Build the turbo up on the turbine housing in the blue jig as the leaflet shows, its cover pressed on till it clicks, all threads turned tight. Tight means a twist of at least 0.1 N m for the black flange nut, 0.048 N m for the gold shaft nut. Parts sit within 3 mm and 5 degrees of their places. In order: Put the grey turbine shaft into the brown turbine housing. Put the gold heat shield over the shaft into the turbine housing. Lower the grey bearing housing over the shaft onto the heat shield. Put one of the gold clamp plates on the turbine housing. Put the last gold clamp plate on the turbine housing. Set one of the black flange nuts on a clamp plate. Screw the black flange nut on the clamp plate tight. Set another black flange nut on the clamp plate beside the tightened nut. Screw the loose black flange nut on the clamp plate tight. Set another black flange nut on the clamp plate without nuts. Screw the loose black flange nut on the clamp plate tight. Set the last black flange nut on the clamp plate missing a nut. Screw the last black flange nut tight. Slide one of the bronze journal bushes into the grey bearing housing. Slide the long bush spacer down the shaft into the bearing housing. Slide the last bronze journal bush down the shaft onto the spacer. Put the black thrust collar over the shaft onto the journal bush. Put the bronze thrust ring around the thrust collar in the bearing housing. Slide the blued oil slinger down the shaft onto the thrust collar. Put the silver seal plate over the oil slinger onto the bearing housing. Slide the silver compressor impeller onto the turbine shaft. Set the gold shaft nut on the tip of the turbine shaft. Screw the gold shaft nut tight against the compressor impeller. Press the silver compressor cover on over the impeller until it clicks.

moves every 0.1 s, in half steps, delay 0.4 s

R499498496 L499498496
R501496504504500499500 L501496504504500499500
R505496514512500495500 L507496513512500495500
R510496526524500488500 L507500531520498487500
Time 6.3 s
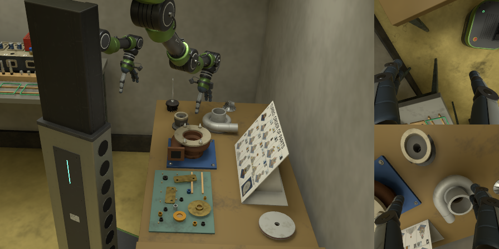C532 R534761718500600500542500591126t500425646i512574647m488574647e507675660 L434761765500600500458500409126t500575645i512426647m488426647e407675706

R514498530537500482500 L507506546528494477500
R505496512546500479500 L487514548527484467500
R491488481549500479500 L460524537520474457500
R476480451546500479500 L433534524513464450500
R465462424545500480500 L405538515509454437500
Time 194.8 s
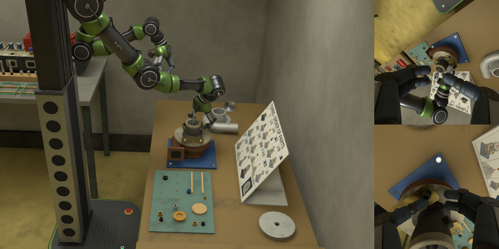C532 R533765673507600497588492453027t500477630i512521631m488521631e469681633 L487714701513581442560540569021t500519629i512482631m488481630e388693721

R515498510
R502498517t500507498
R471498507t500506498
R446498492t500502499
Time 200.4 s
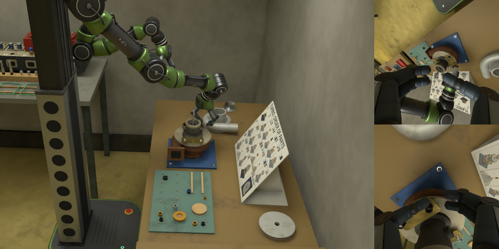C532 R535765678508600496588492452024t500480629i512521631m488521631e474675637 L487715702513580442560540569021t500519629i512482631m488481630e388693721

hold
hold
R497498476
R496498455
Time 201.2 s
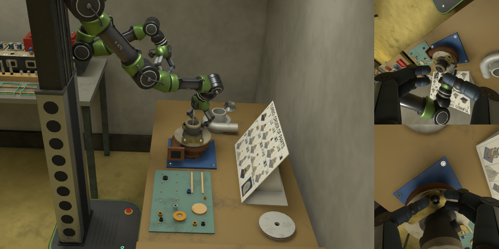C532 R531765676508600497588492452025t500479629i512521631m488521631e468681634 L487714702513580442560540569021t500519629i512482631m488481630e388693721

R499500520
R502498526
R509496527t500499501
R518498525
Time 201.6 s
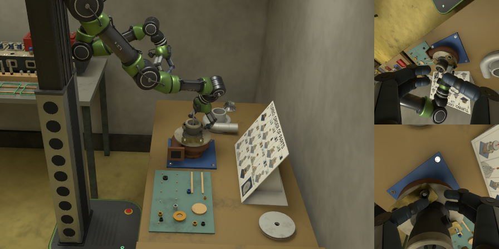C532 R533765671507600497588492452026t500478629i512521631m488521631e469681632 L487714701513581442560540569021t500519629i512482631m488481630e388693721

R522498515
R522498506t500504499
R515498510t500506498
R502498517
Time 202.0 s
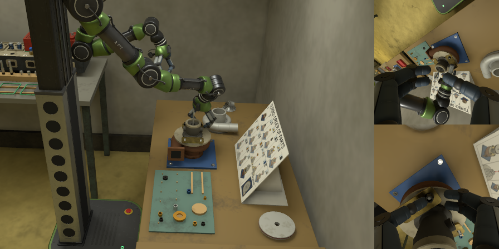C532 R533765675507600497588492453029t500475631i512521631m488521631e470680634 L487714701513581442560540569021t500519629i512482631m488481630e388693721

R470500509t500506498
R446498492t500502499
R455498460t500499500
R487498441
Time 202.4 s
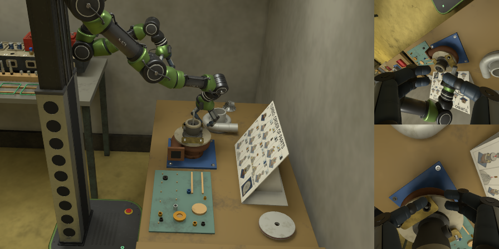C532 R537765677508600496588492452027t500477630i512521631m488521631e475676637 L487715702513580442560540569021t500519629i512482631m488481630e389693721

R516498455
R526500484
R518500508t500499500
R504500516
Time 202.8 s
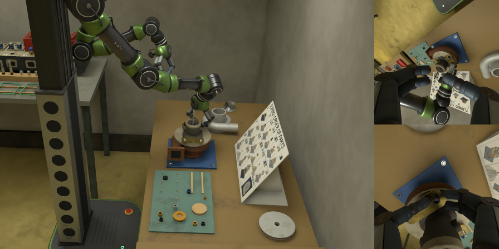C532 R530765675508600497588491452024t500479629i512521631m488521631e467681634 L487714702513580442560540569021t500519629i512482631m488481630e388693721

R498498521
R499498525
R509496527
R516496523
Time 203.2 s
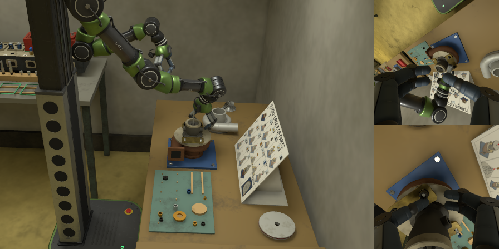C532 R533765671507600496588492452026t500478629i512521631m488521631e469680633 L487714701513581442560540569021t500519629i512482631m488481630e388693721

R522498515t500503500
R521498508t500505499
R515498510t500506499
R502498517t500506498
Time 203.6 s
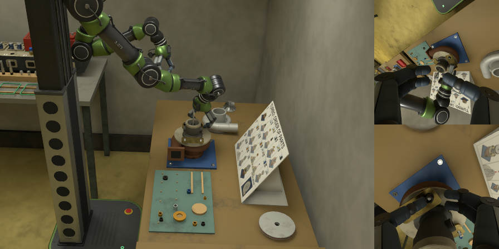C532 R533765675507600497588492453029t500475630i512521631m488521631e470679634 L487714701513581442560540569021t500519629i512482631m488481630e388693721

R471498507t500505498
R446498492t500502499
R455500460t500499500
R485498443
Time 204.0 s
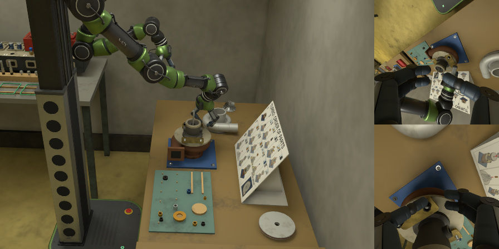C532 R537765677508600496588492452027t500477630i512521631m488521631e475675637 L487715702513580442560540569021t500519629i512482631m488481630e388693721

R517498454t500498501
R528500483
R518500508
R502500517
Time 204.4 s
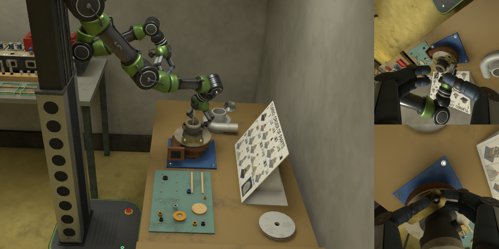C532 R530765675508600497588491452024t500480629i512521631m488521631e467681634 L487714702513580442560540569021t500519629i512482631m488481630e388693721

R496498523
R499498525
R509496527t500499500
R518496525
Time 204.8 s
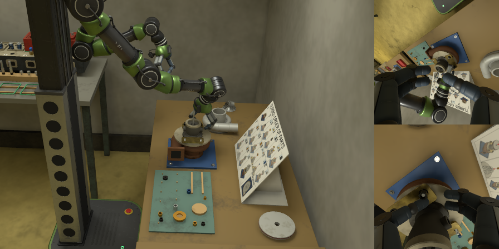C532 R533765671507600496588492452026t500478630i512521631m488521631e470680633 L487714701513581442560540569021t500519629i512482631m488481630e388693721

R523498516
R522498509t500504499
R517498512t500505499
R502498517t500506498
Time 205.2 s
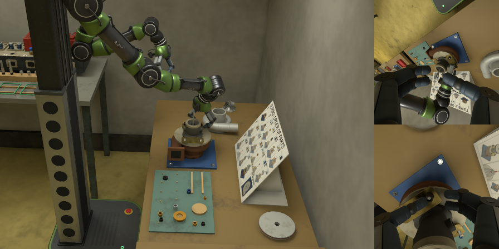C532 R533765674507600497588492453029t500475630i512521631m488521631e470679634 L486714701513581442560540569021t500519629i512482631m488481630e388693721

R470498509t500505498
R445498491t500502499
R455500460t500499501
R487498441t500498501
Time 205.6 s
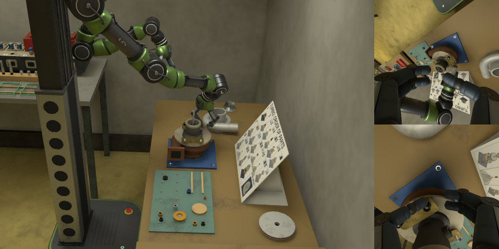C532 R537765678508600496588492452027t500477630i512521631m488521631e475675637 L487715702513580442560540569021t500519629i512482631m488481630e389693721

R516498455
R526500484
R518500508
R504498516
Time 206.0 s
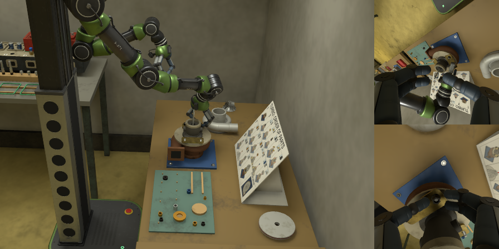C532 R530765675508600497588491452025t500479629i512521631m488521631e467681634 L487714702513580442560540569021t500519629i512482631m488481630e388693721

R498496521
R499496525
R509498527
R518498525
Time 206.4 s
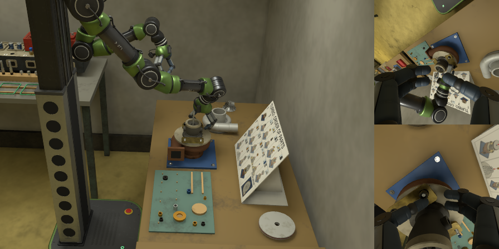C532 R533765671507600496588492452026t500478629i512521631m488521631e470680633 L487714701513581442560540569021t500519629i512482631m488481630e388693721

R522498515t500503499
R522498509t500505499
R515500510t500506498
R504498516t500506498
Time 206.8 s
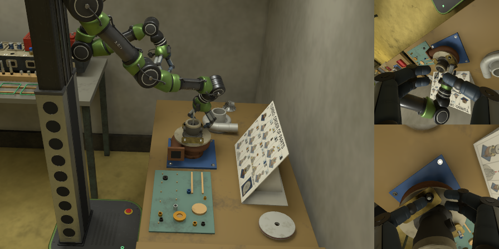C532 R533765675507600497588492453029t500475630i512521631m488521631e470679634 L487714701513581442560540569021t500519629i512482631m488481630e388693721

R471498507t500505498
R446498492t500501500
R453500462t500499501
R485498443t500498501
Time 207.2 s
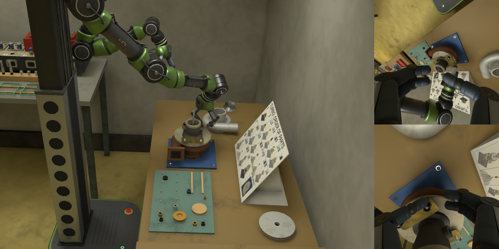C532 R537765678507600496588492452026t500477630i512521631m488521631e475675637 L487715702513580442560540569021t500519629i512482631m488481630e389693721

R516498455
R528498483
R520500506
R504498516
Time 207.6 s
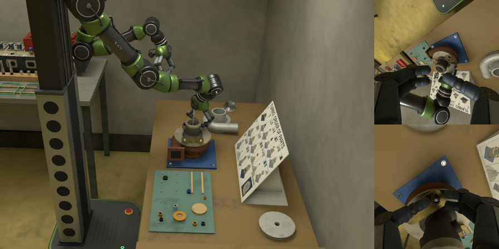C532 R530765675508600497588491452024t500479629i512521631m488521631e467681634 L487714702513580442560540569021t500519629i512482631m488481630e388693721

R496498523
R499496525
R509496527
R518496525
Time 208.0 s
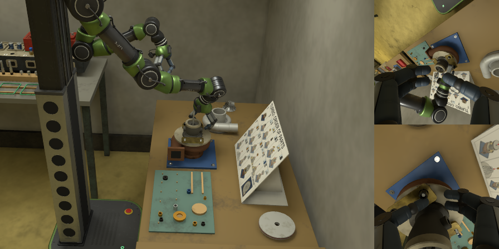C532 R533765671507600496588492452026t500478630i512521631m488521631e470680633 L487714701513581442560540569021t500519629i512482631m488481630e389693721

R523498516t500503499
R524498508t500504498
R515500510t500505498
R504500516t500506498
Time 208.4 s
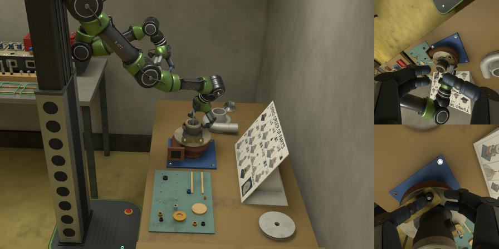C532 R533765674507600497588492453029t500475631i512521631m488521631e470679634 L486714701513581442560540569021t500519629i512482631m488481630e388693721

R476498509t500505498
R456496497t500502499
R457498489t500499501
Rt500498501
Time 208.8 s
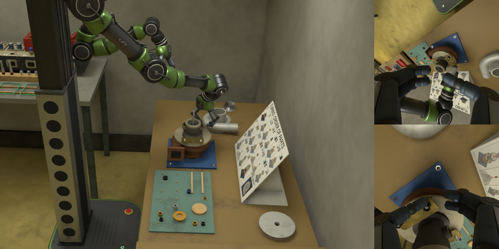C532 R537765678507600496588492452027t500477630i512521631m488521631e475675637 L487715702513580442560540569021t500519629i512482631m488481630e389693721

hold
hold
hold
hold
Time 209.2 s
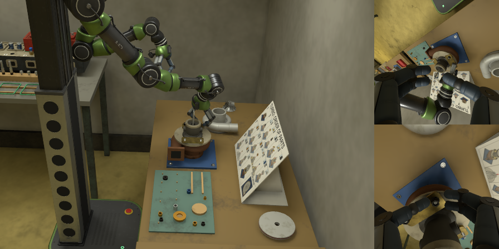C532 R531765677508600497588491452024t500479629i512521631m488521631e469680635 L487714701513580442560540569021t500519629i512482631m488481630e388693721

R495498474
R496498455
R509498456
R522498480
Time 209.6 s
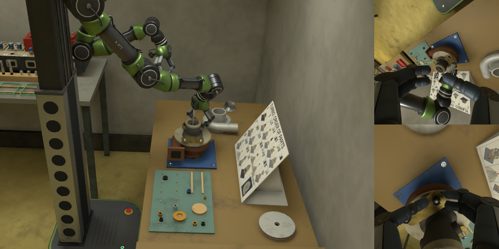C532 R531765677508600497588492452026t500478629i512521631m488521631e468680635 L487715702513580442560540569021t500519629i512482631m488481630e388693721

R520498501
R507500513
R499498520
R502498526
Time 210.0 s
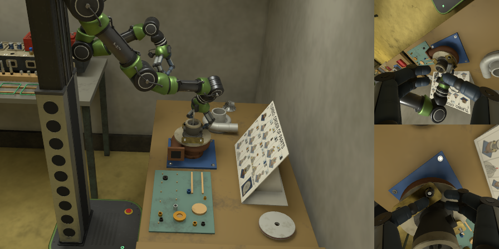C532 R532765672508600497588492452026t500478629i512521631m488521631e467682632 L487714701513580442560540569021t500519629i512482631m488481630e388693721

R509496524
R516496523
R521498513t500504499
R524498508
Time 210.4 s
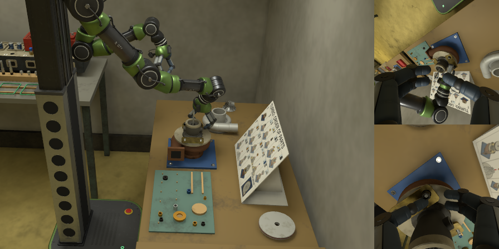C532 R533765672507600496588492453027t500477630i512521631m488521631e469680633 L487714701513581442560540569021t500519629i512482631m488481630e388693721

R517500512t500506498
R504500516t500507498
R470498509t500506498
R445498491t500501500
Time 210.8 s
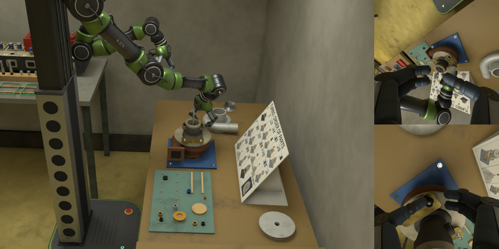C532 R535765676507600497588492453030t500474631i512521631m488521631e472677636 L487714702513580442560540569021t500519629i512482631m488481630e388693721

R455498460t500498501
R487498441
R516498455
R526500484t500499500
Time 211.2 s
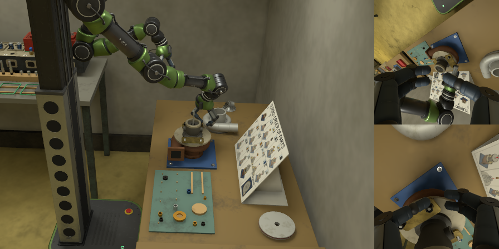C532 R535765678508600496588492452023t500481629i512521631m488521631e474675637 L487715702512580442560540569021t500519629i512482631m488481630e388693721

R518500508
R504498516
R498496521
R500496527
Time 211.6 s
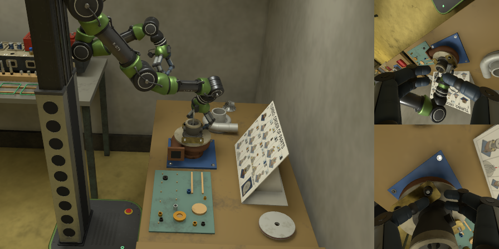C532 R532765671508600497588492452025t500479630i512521631m488521631e467682632 L487714701513580442560540569021t500519629i512482631m488481630e388693721

R507496529
R516496526
R523498516
R525498509t500504499
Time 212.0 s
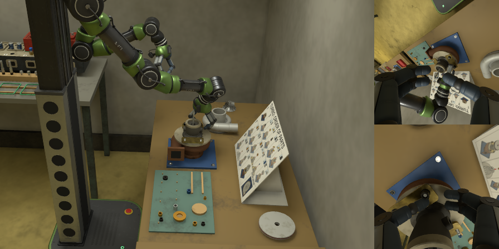C532 R533766672507600496588492453026t500478630i512521631m488521631e469680633 L487714701513581442560540569021t500519629i512482631m488481630e388693721

R517500512t500505498
R501500516t500506498
R470498509t500505498
R445496491t500501500
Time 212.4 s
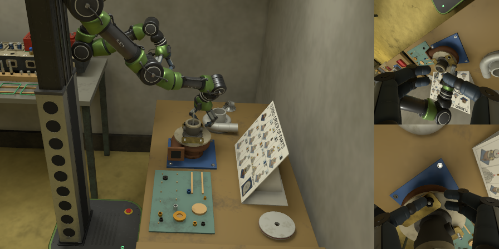C532 R535765677507600497588492453030t500474631i512521631m488521631e473677636 L487714702513580442560540569021t500519629i512482631m488481630e388693721

R455498460t500499501
R487498441t500498501
R517498454
R526500484
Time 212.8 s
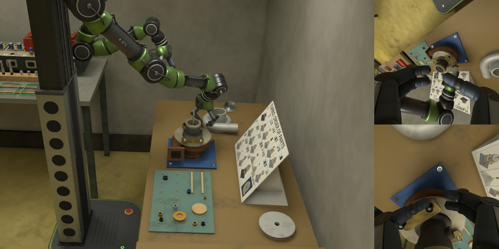C532 R535765678508600496588492452024t500480629i512521631m488521631e474675637 L487715702512580442560540569021t500519629i512482631m488481630e388693721

R518500508
R502500517
R498496521
R500496527
